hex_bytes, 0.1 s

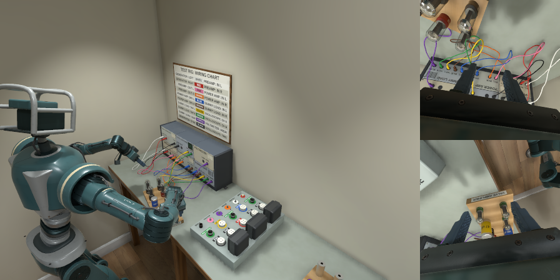R -204 878 943, -17 93 33, -89 0 -45, 76. L -428 781 1294, 42 84 35, -65 1 76, 51. Base. Camera 1779, -1 44 90, 100 2 0

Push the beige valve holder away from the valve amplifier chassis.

80C80081E8008008004EE80080080080080080089B800800800
